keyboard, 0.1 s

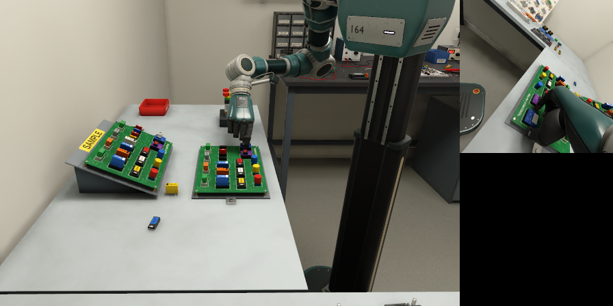R 50 417 936, 0 100 0, 3 0 -100, 22, tips 15 21 125, 15 73 126, 7 43 73, -10 41 62, -22 40 57. Base. Camera 456, 0 44 90, 100 -1 0

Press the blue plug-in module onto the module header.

> r3 middle -1 0 1 ring 0 0 1
